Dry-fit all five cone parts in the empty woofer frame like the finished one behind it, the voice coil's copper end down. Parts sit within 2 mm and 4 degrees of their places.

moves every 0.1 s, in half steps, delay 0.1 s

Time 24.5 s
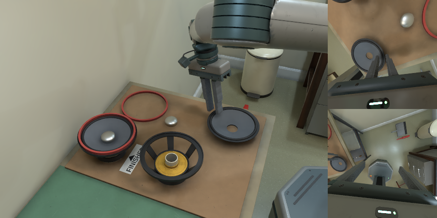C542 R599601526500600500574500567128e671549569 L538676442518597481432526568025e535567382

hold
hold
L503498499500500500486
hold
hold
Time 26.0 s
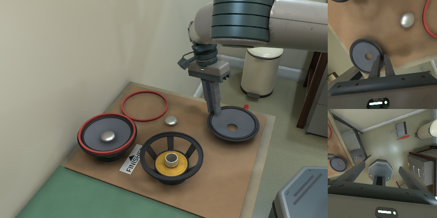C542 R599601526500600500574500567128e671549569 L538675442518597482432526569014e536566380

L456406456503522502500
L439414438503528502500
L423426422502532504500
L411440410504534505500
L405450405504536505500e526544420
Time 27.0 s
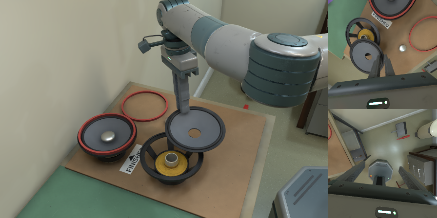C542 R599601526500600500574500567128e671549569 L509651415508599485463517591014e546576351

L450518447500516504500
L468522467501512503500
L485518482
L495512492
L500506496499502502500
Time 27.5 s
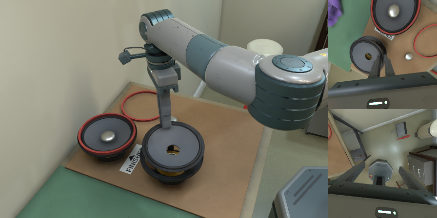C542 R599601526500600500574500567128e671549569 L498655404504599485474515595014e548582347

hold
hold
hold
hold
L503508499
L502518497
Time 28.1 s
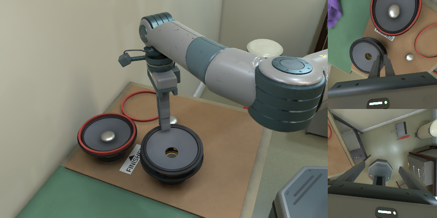C542 R599601526500600500574500567128e671549569 L498656404504599485475516595014e548583347

L502522497
L503520499
L502512501
L503506502
L502500504
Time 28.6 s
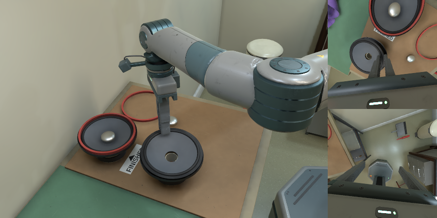C542 R599601526500600500574500567128e671549569 L498660404504599485475516595014e548583347

L502500504
L502500504498500499500
L502502501
L502506501494500499500
L502508501494500499500
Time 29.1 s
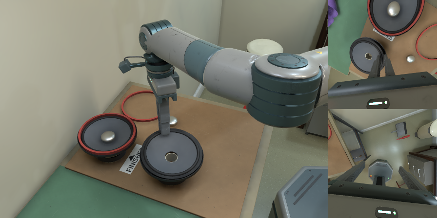C542 R599601526500600500574500567128e671549569 L497661404504599484475516595014e547582348

L504506500494500499500
hold
hold
hold
L503502499498500499500
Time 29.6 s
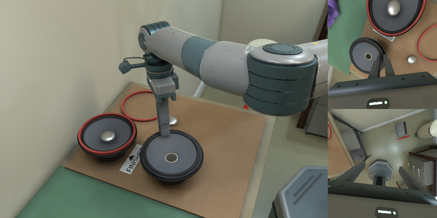C542 R599601526500600500574500567128e671549569 L497662405505598481475520595014e546579351

L502506501496500500500
L502508501
L502506501497500501512
L503504499
hold
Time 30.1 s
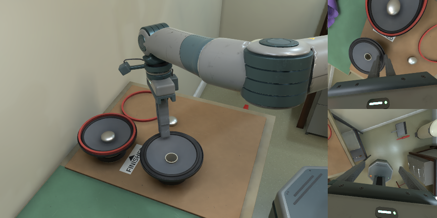C542 R599601526500600500574500567128e671549569 L497664405505598479475522594026e545577353

L503498499500500500500
L504496500
L503484502
L500474507e499492506
L493476528503500502500e489480526
L485488554506500501500e479474548
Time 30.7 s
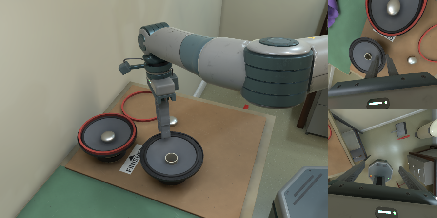C542 R599601526500600500574500567128e671549569 L497662405505598479475521594026e545577354

L474510584512500503500e470466571
L465528607518500506500
L460540618522500506500
L459546620524500507500
L463546610522500506500
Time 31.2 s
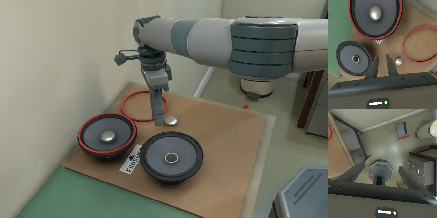C542 R599601526500600500574500567128e671549569 L492665421503599487475514596026e540571365

L470546594519500507500e473496582
L477540570514500504500e481496568
L486534547511500504500e486492555
L494522526e492494537
L497512512e496490526
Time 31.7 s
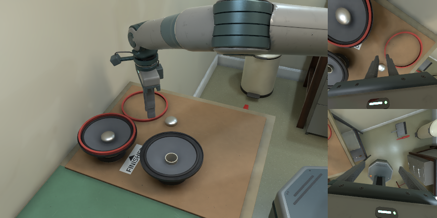C542 R599601526500600500574500567128e671549569 L486674439501600498474502597026e535570380

hold
hold
hold
hold
hold
L503508499
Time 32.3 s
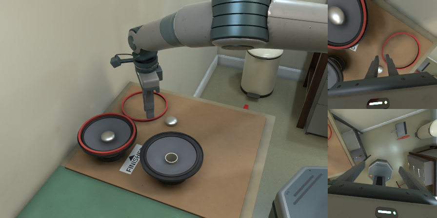C542 R599601526500600500574500567128e671549569 L485676440500600500474500597026e535568383

L502520501
L502530501
L502532501500500500490
L502526501
L503518499
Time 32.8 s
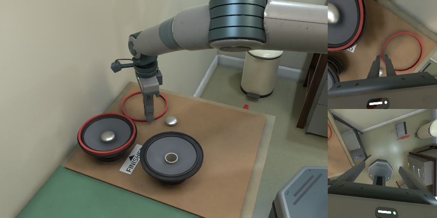C542 R599601526500600500574500567128e671549569 L485681441500600500474500597016e534570384

hold
hold
hold
L503498499500500500484
hold
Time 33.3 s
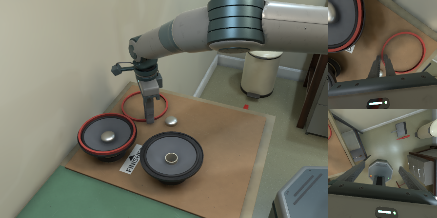C542 R599601526500600500574500567128e671549569 L485683440500600500474500597007e533571385

hold
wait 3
L503480499
L504458498
L506424490
L511400477
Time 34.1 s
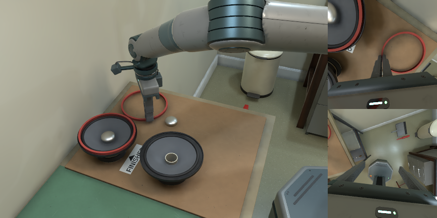C542 R599601526500600500574500567128e671549569 L485681440500600500474500597004e534570385

L516392456
L522400434
L530420409e538506392
L537442390e543534377
L542462381e550566364
